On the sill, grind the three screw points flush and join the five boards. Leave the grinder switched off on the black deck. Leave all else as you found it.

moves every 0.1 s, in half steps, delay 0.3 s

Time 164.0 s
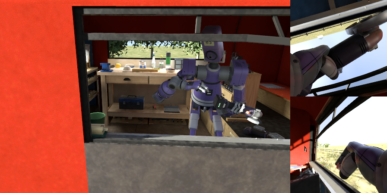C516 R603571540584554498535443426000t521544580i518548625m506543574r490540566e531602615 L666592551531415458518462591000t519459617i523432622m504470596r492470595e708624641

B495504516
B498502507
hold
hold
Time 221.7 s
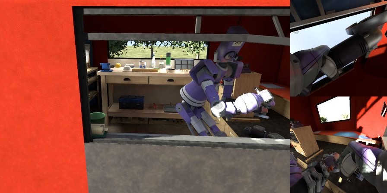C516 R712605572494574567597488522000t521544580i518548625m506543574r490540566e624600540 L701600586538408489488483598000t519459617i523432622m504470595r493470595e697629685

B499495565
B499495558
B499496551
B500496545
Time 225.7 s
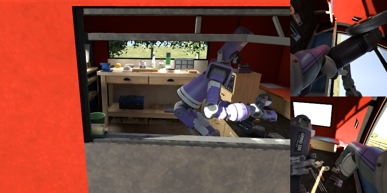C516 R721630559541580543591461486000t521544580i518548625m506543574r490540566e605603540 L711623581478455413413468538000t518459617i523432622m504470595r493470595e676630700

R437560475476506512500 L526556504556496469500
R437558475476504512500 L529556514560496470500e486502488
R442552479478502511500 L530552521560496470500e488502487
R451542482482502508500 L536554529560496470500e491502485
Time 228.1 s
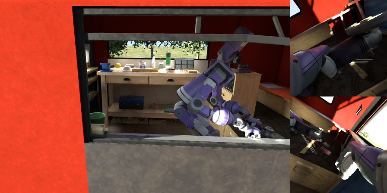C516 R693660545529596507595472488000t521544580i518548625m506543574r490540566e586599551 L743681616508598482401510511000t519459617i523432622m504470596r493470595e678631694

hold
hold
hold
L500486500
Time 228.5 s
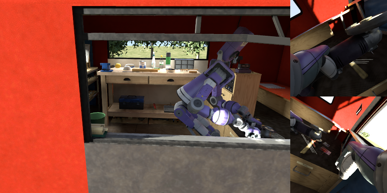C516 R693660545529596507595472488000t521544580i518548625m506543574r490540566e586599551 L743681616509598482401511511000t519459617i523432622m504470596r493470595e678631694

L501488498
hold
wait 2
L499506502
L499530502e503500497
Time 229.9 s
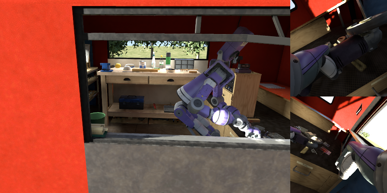C516 R693660545529596507595472488000t521544580i518548625m506543574r490540566e586599551 L744703616508598482401511513000t519459617i523432622m504470596r493470595e679631689

L499512502e502502490
L497508501e501502492
L500502500e503502493
L500496500e503502497
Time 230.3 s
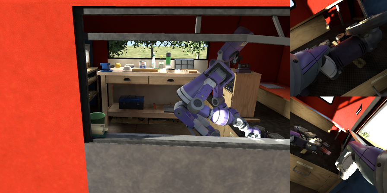C516 R693660545529596507595472488000t521544580i518548625m506543574r490540566e586599551 L744709616508598482401511513000t519459617i523432622m504470596r493470595e680632686

L499492502e502502501
Le502500501
hold
hold
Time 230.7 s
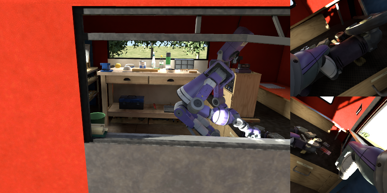C516 R693660545529596507595472488000t521544580i518548625m506543574r490540566e586599551 L744712616509598481401511512000t519459617i523432622m504470596r493470595e680632684

Lt496508506i497507501m501492511r497491511
Lt497506505i496507501m501491512
Lt498503504i496507501m501490512r498490510
Lt500502502i497508500m501488510r497488509
Lt500503503i500508501m501488510r498488509
Lt501504503i503508500m501487509r497487508
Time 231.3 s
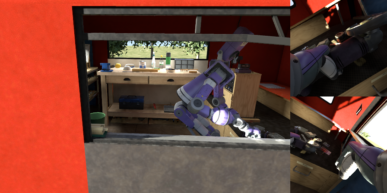C516 R693660545529596507595472488000t521544580i518548625m506543574r490540566e586599551 L744711615509598481401511512003t517466621i520433624m505464604r490463603e680632684

Li504508500m501495505r494488506
Lt500504501i502504499m500503502r499500503
Lt500506501i501506498m500505501r501507500
Lt500508501i500508497m499503502r503507501
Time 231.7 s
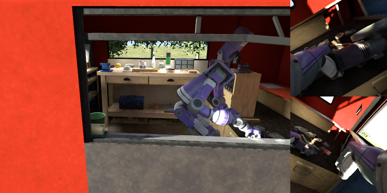C516 R693660545529596507595472488000t521544580i518548625m506543574r490540566e586599551 L745711615509598482401511513015t516471624i519432626m506450617r487448615e680631684

Lt500509502i499510497m500499504r503507500
Lt500509502i499509497m500497504r503507500
Lt499513501i500497499m499489504r501494502
Lt498522499i500491500m499491500r500492499
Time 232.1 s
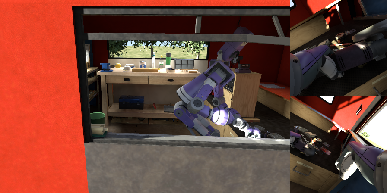C516 R693660545529596507595472488000t521544580i518548625m506543574r490540566e586599551 L745711615509598482401511513015t517474624i522435625m506452620r486447618e680632684

Lt498523499i500491500m499491500r499492499
L494518504500500500500t498517498i500489501m499490501r498493499
Lt497507498i501488500r497489501
Lt495502499r498491502
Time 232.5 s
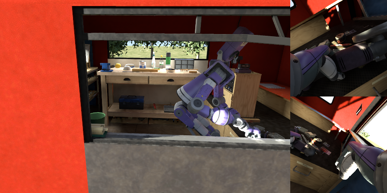C516 R693660545529596507595472488000t521544580i518548625m506543574r490540566e586599551 L745710615509598481402512513032t515486625i521434623m505443625r488445620e680632684

L495516507t493498500i501495500r499495501
Lt493497501
hold
hold
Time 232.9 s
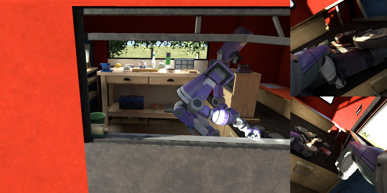C516 R693660545529596507595472488000t521544580i518548625m506543574r490540566e586599551 L744710615509598480402512513055t512497622i522420624m504433626r485433620e680632684

hold
hold
L501514509t505496501i499496501m500483500r502484502
L500512511t506502501i499491501m500479500r502479502
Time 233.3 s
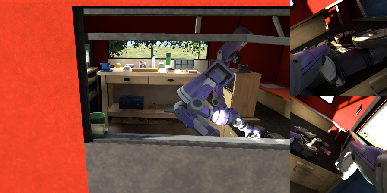C516 R693660545529595507595472488000t521544580i518548625m506543574r490540566e586599551 L744710614508598480401511513053t511494623i522419624m504433626r485432620e680632684

L499510508t506509502i499486501m500475500r502480502
L498508506t504516500i499484500m500479499r501479499
L494508504t504518499i499491501
L495508502t504515496i500495500r500490499
L496506500t503507497i500498500
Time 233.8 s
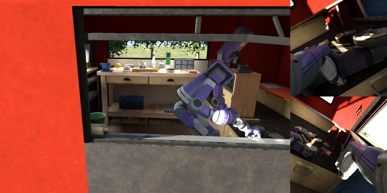C516 R693660545529595507595472488000t521544580i518548625m506543574r490540566e586599551 L744710615509598480402512513069t515495624i521410625m504412626r487413623e680632685

L500500500t502498500m500499500
L497500503t501493502
L495500502t503493503
Lt500492502
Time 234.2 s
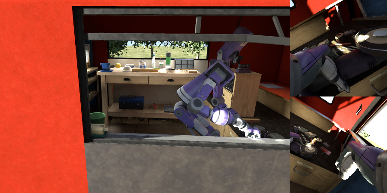C516 R693660545529596507595472488000t521544580i518548625m506543574r490540566e586599551 L743710615509598481402512513096t518516621i521400626m504398625r487398622e679632685

L497500501t499493502
hold
Lt499496501
Lt499496500
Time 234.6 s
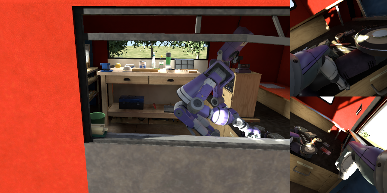C516 R693660545529596507595472488000t521544580i518548625m506543574r490540566e586599551 L742710616509598481402512513096t518510623i521398625m504398625r487397622e678632685

Lt498496500
hold
L504498501t498498501
L506496500t499498501
L511494500
L515494500t500496501
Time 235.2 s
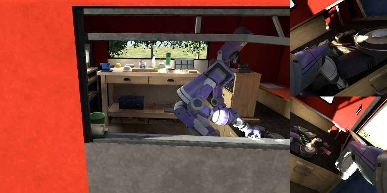C516 R693660545529596507595472488000t521544580i518548625m506543574r490540566e586599551 L742710616509598481402512513093t516505623i521398625m504398625r487397622e678632685

L519496501t500495501
L523496501
L524496499
L522496498
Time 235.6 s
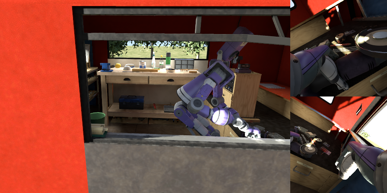C516 R693660545529596507595472488000t521544580i518548625m506543574r490540566e586599551 L743709615509598481402512513096t515510623i521398625m504398625r487397622e679632685

L520498499
L515498500
hold
hold
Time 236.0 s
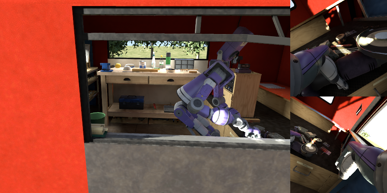C516 R693660545529596507595472488000t521544580i518548625m506543574r490540566e586599551 L746709615509598481402512513095t514508623i521398625m504398625r487397622e681631685

R504500501499502502500 L503492499
R505502504 L498486499
R510506508499504504500 L491476501t502497501
R514508512499506508500 L487466501
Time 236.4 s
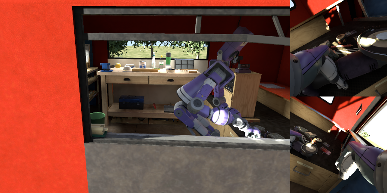C516 R693660545529596507595472488000t521544580i518548625m506543574r490540566e586599551 L747709615509598481402512513095t514508623i521398625m504398625r487397622e681631684

R522510515498508510500 L488454502e497500529
R527512519498510510500 L494440504t500502500e502498533
R530516523499512513500 L500436517502502501500t499504500
R532516523498512514500 L504440534504504501500
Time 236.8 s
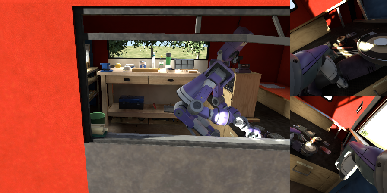C516 R695661546526597506596476485000t521544580i518548625m506543574r490540566e588605556 L746704615509598481402512513092t515505624i521398625m504398625r487397622e680631687

R532516522498514514500 L510444560506506502500
R532516523498514514500 L516450584507508503500
R528514522497512512500 L520458605509512504500e531460605
R527512519497510512500 L524460617511512504500e538446614
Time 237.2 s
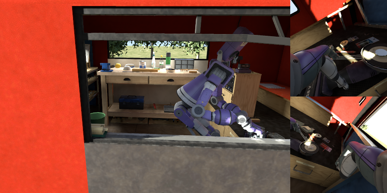C516 R701664551517598503596484477000t521544580i518548625m506543574r490540566e596616565 L745691619509598482402511514096t515509624i521398625m504398625r487397622e680631696

R525510519498510510500 L523460624511514504500
R520510515499508508500 L522462621511514504500
R516510513499506508500 L523462624511514504500
R514508512500506506500 L523462619509512504500
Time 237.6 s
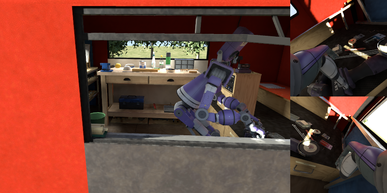C516 R707668555508600501595493469000t521544580i518548625m506543574r490540566e606624573 L749681641505599488403508522096t515509624i521398625m504398625r487397622e686623717

R512504507500504504500 L521464610509510504500e531394579
R510504506499504504500 L517470591509510504500e530402560
R507504505 L514480566e521426539
R503502503499502502500 L509488542504504501500e513452522
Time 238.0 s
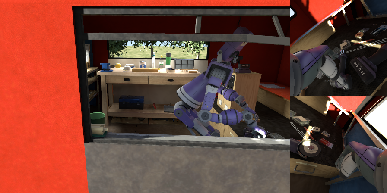C516 R710670558502600500593498463000t521544580i518548625m506543574r490540566e613628577 L754673667502600495405503533096t515509624i521398625m504398625r487397622e691604740

L503494519
hold
hold
hold
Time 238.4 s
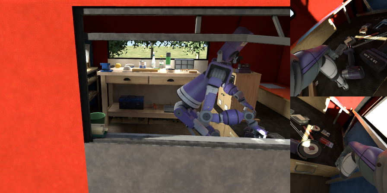C516 R712670559500600499592500461000t521544580i518548625m506543574r490540566e615628579 L756668682500600500407500538096t515509624i521398625m504398625r487397622e696587749

hold
Rt500500502i499503501m500500501
Rt499498518i498517504m500501512r500499505
Rt497481538i500532504m499512532r499500525
Rt495458540i503548499m498542546r498527550
Rt496448524i504537498m498554538r498555549
Rt498463507i504527496m499544517r498563527
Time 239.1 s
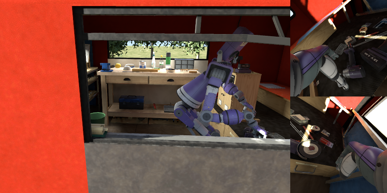C516 R712670559500600499592500461000t520544591i516558627m506543582r490539569e615629579 L756667683500600500407500538096t515509624i521398625m504398625r487397622e696587749

Rt499482498i502514496m500527502r500536506
Rt499493498r500516498
Rr500508499
hold
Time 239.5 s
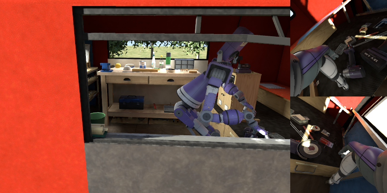C516 R712670559500600499592500461092t516492624i521601626m504597626r488596623e615628579 L756667683500600500407500538096t515509624i521398625m504398625r487397622e696587749

R500498500r500503500 L500498500
R500490500e501492503 L502490501e494496500
R503478499e503482503 L502478501e490490498
R503468499e503472503 L502468501e487482499
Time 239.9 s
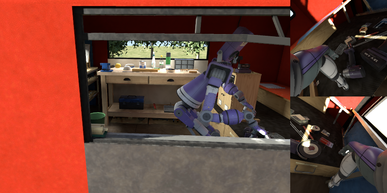C516 R712670559500600499592500461096t515488623i521602625m504606625r488607622e615628579 L756667683500600500407500538096t515509624i521398625m504398625r487397622e696587749

R500462500e502466501 L500462500e489474500
R500454500e500462500 L500454500e491466501
R500448500e501460498 L501446498e493462501
R501450498e500462500 L501450498e493464501
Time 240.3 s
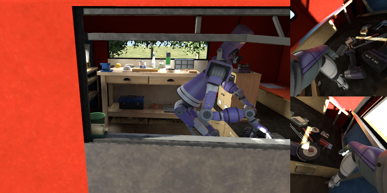C516 R712665559500600499592500461096t515488623i521602625m504606625r488607622e616625579 L757662683500600500407500538096t515509624i521398625m504398625r487397622e694584749

R501456498e502462501 L500456500e494466500
R502458501500500500500e500462500 L502458501e494466500
R502456501e500460500 L502456501e494466500
R500456500e500460500 L500456500498500499500e494466500
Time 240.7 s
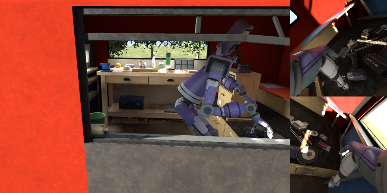C516 R712654559500600499592500461096t515488623i521602625m504606625r488607622e616617579 L757651683500600500407500538096t515509624i521398625m504398625r487397622e693577749

R502456501e499460502 L501458498e494466500
R503456499501500498500e500458500 L503456499e494464498
R501460498e499458502 L502458501e494466498
R501456498e500456500 L502456501501500498500e494464498
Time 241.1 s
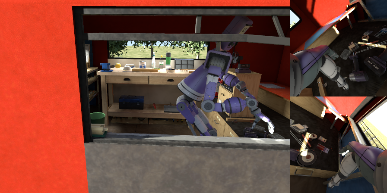C516 R713644559500600499592499461096t515488623i521602625m504606625r488607622e617608579 L757641683500600500407501538096t515509624i521398625m504398625r487397622e691569749

R500458500e499456502 L500460500e493466497
R502456501498500499500e499456502 L501458498e493466497
R502454501e499454502 L501454498e493464497
R500458500e499454502 L500456500e491464496
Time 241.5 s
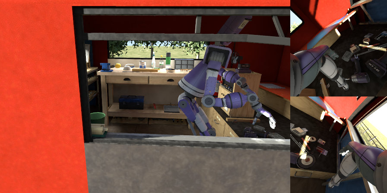C516 R713635559501600499592499461096t515488623i521603625m504606625r488607622e617599579 L758632683501600500407501538096t515509624i521398625m504398625r487397622e690561749

R500454500e501452503 L500454500e491464496
R500458500e499452502 L500458500500500500500e489466496
R500460500e499454502 L500460500e489466496
R500460500e499454502 L500460500e490468494
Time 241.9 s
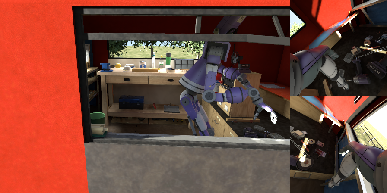C516 R713625559502600499592498461096t515488623i521603625m504606625r488607622e617589580 L758622683501600500407501538096t515509624i521398625m504398625r487397622e689554748

R500458500e499452504 L497460501e488468493
R497468501e498454506 L496466500e484472491
R497476503e498456506 L497476501e486478488
R495486502501500503500e498466506 L497486503501500503500e487486488
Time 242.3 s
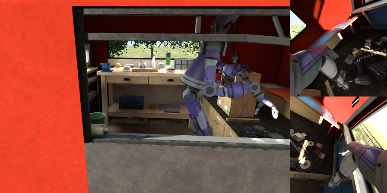C516 R713616559502600499592498461096t515488623i521603625m504606625r488607622e617579580 L758613683502600499407502538096t515509624i521398625m504398625r487397622e686547747

R495496502501500503500e499482504 L495496502e490496492
R493506501e499496502 L493506501501500503500e495504496
R497502501
R503494499500500500500
